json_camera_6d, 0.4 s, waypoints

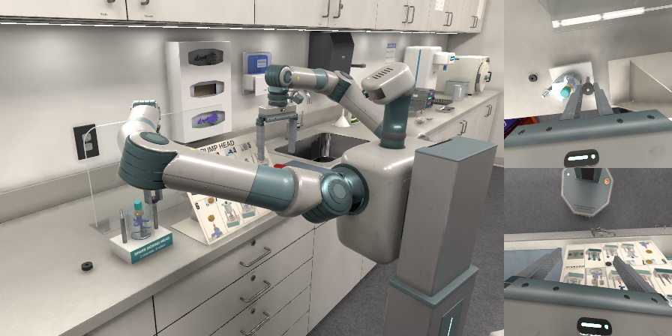R 85 -52 1276, 0 94 34, -79 20 -57, 128. L -299 90 1124, 0 94 33, 65 -25 72, 28. Base. Camera 615, 0 -94 -34
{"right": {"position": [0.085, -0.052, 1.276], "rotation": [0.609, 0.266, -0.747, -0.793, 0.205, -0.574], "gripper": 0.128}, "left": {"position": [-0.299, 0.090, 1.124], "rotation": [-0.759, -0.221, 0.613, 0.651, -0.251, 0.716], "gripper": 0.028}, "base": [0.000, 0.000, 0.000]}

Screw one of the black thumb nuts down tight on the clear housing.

{"right": {"position": [0.085, -0.052, 1.276], "rotation": [0.609, 0.266, -0.747, -0.793, 0.206, -0.574], "gripper": 0.128}, "left": {"position": [-0.300, 0.091, 1.125], "rotation": [-0.759, -0.219, 0.613, 0.651, -0.252, 0.716], "gripper": 0.041}, "base": [0.000, 0.000, 0.000]}
